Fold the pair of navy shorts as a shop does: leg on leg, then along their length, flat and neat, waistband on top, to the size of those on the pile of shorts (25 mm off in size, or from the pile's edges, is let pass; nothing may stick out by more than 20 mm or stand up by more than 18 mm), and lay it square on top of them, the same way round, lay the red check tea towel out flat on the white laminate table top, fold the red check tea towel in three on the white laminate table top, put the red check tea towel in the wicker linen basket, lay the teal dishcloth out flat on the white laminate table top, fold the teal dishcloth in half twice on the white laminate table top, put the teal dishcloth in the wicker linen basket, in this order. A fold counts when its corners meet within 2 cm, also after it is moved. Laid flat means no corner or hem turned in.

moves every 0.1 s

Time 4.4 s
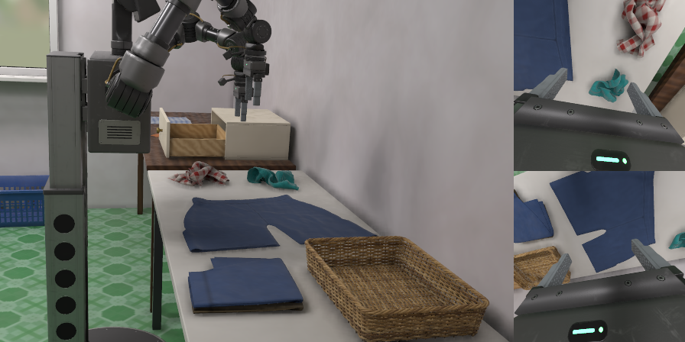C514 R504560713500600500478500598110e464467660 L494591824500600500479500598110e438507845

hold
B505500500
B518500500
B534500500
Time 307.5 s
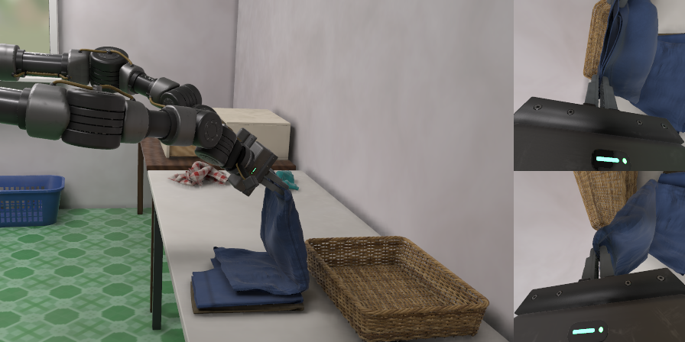C514 R526592581573553543445583489005e436543503 L519592610584554489445583489005e408535646

B506500500
B518500500
B529500500
B531500500
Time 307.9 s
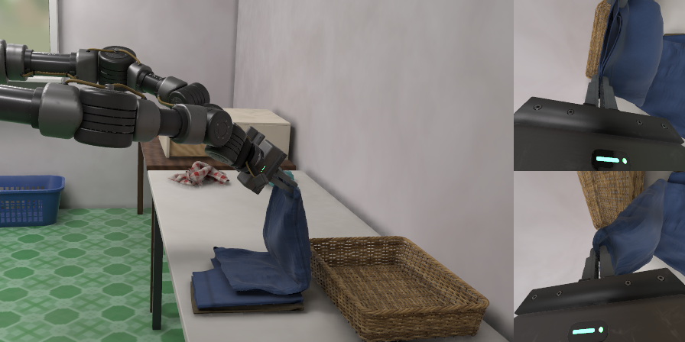C514 R534591582573553543446583489005e442543504 L527591611584553489446583489005e414535648

R504504501 B523500500
L499499500
hold
hold
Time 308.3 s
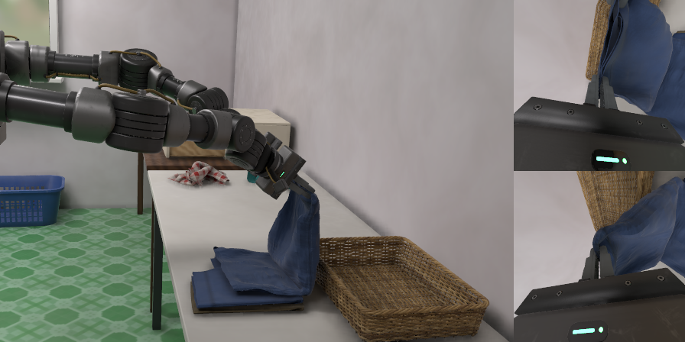C514 R542594584572554543444582489005e448543503 L535594613583555489444582489005e420534650

hold
hold
hold
hold
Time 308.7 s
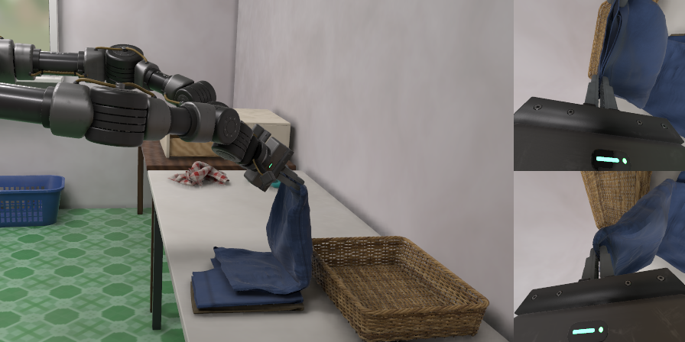C514 R535589582573552544447584489005e448543503 L528589611584553489446584489005e420534650

hold
hold
hold
R494495499 L494495499
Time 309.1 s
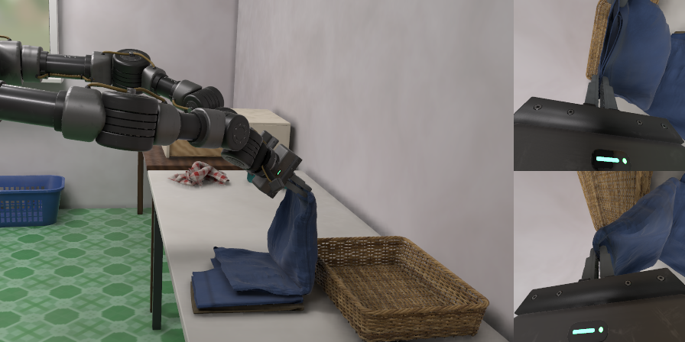C514 R540594583572554543445583489005e448543505 L533593613583554489445583489005e420535649

hold
R498498499
hold
hold
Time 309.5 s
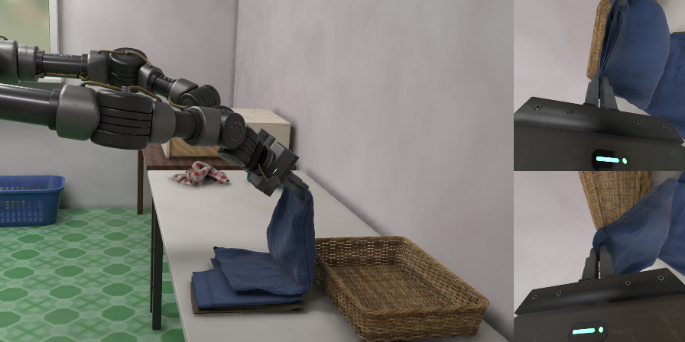C514 R538593583572553543445583489005e448544505 L531593612584554489445583489005e420535649

L501500500
hold
hold
hold
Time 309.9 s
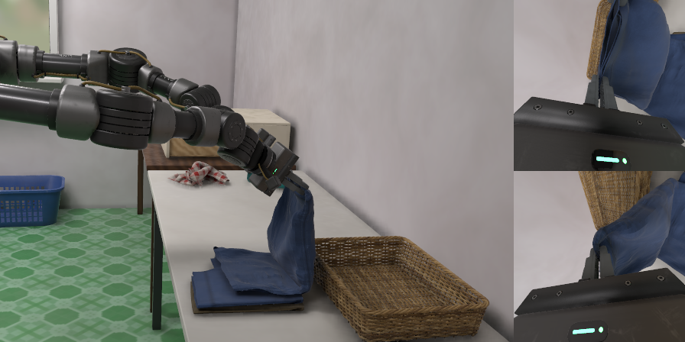C514 R538592583573553543446583489005e448544505 L531592612584554489445583489005e420535649

hold
hold
hold
hold
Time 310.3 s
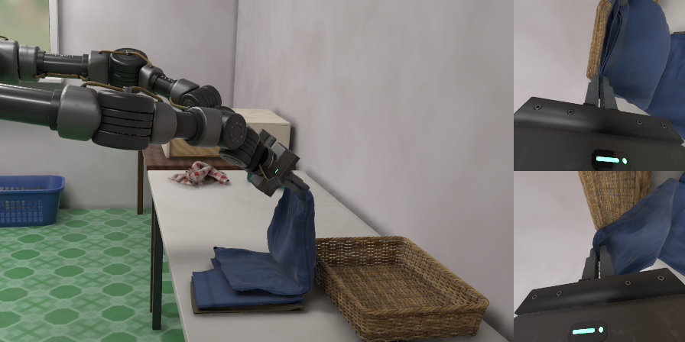C514 R538593583572553543445583489005e448544505 L531592612584554489445583489005e420535649

hold
hold
hold
hold
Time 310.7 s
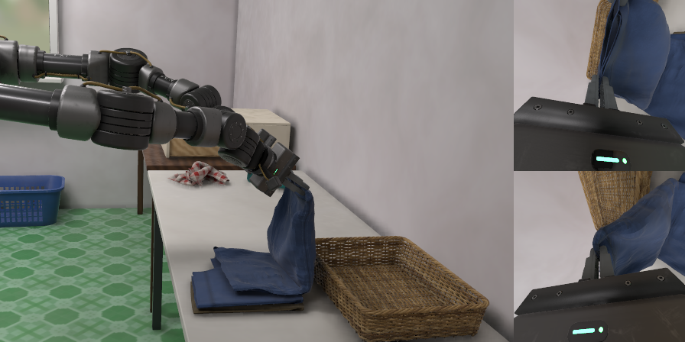C514 R538592583573553543445583489005e448544505 L531592612584554489445583489005e420535649

hold
hold
hold
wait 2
R503499501500500499500 L503499501500500499500
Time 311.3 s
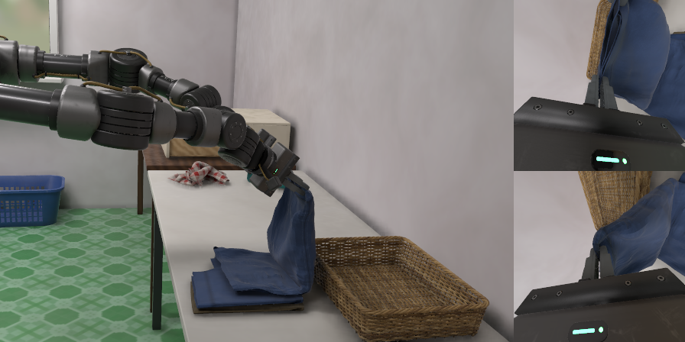C514 R538592583573553543446583489005e448544505 L531592612584554489445583489005e420535649

R507499502500500498500 L507499502500500498500
R510499503501500496500 L510499502501500496500
R511499503501500495500 L511500502501500495500
R511500502501500495500 L510500503501500495500
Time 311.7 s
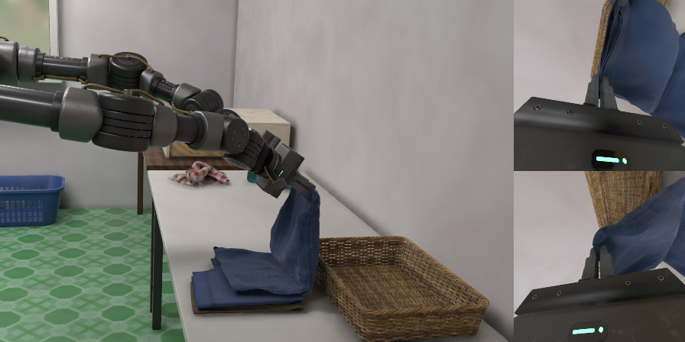C514 R542592584575550544449586489005e447545508 L535592613586550489449586490005e421538646

R509500503501501494500 L509500502501500494500
R507501503502501493500 L508500502501500493500
R506501502502500493500 L506501502501500493500
R505501500501500493500 L504502501502500493500
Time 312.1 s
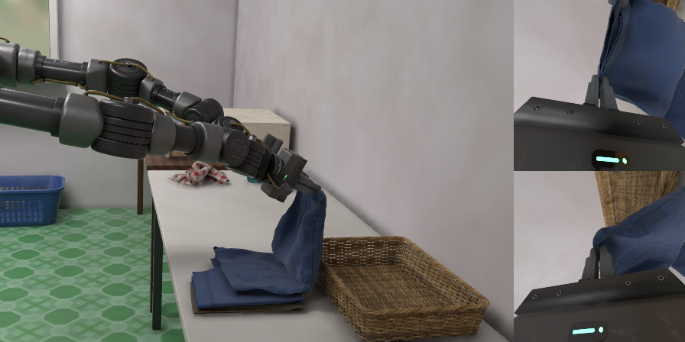C514 R546593585579542544457590491005e447549511 L539593614590542490457590491005e421542644

R502502500501500494500 L502503501502500494500
R499504500501500496500 L499504500500500496500
R497505499 L497504500
R493507499 L494507499500500500500
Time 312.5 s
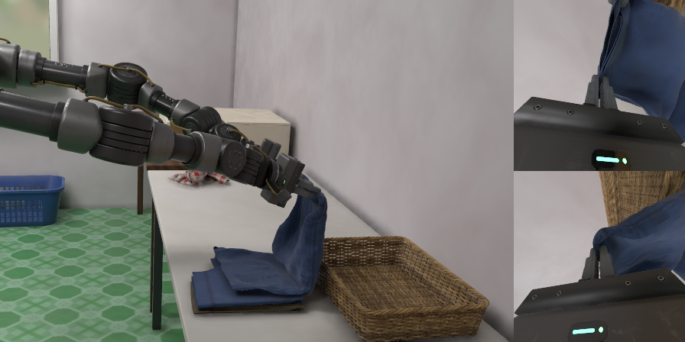C514 R546594585581537545462592492005e446552510 L539594614592537490462592492005e420545645

R491508498500500501500 L491508498500500501500
R491508497500500502500 L491508497
R492506498 L492506498500500501500
L495504499500500501500
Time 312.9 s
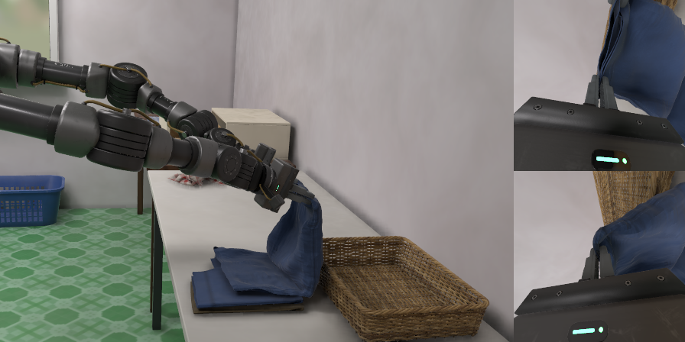C514 R542598584581538545461592492005e446553507 L535598613592538491461592492005e420545647

hold
hold
hold
hold
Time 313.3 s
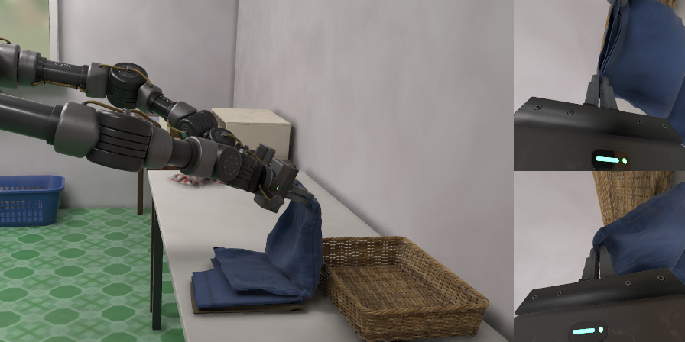C514 R542598584581539545461592492005e446553507 L535598613592539490461592492005e420545647

hold
L499498500
R499499500
L500499500
